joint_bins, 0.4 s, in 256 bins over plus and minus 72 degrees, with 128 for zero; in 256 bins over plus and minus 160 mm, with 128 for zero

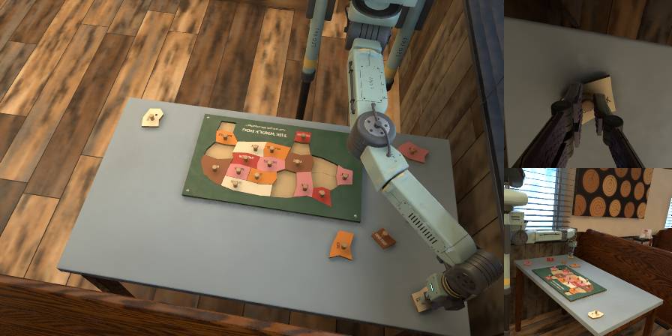R joints 4 90 -94 47 -87 87 -145, 874 233 33, 0 0 -100, 15 -99 0, 12. Torso joints 603. Base. Camera 1175 -182 1069, -51 -8 -86, -16 99 0

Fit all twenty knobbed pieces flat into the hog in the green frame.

130 132 130 131 130 132 130 17 128 128 128 128
